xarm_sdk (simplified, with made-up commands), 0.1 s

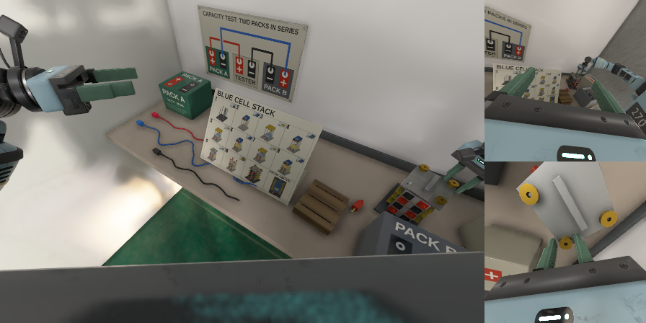R 412 -635 147, 1 1 -100, 96 28 1, 33. L 455 192 455, 32 -94 -7, -92 -33 23, 110. Base. Camera 95 -3 635, 66 -2 -75, -4 -100 0
right.set_servo_cartesian([411.9, -635.0, 147.2, 179.3, -0.2, 106.2])
right.set_gripper_position(258)
left.set_servo_cartesian([455.4, 191.9, 455.1, 106.3, -76.3, 2.8])
left.set_gripper_position(850)
base.move(0.0, 0.0, 0.0)

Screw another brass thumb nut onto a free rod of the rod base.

right.set_servo_cartesian([411.9, -636.0, 147.2, 179.5, 0.3, 132.7])
left.set_servo_cartesian([455.4, 191.9, 455.0, 106.4, -76.2, 2.8])
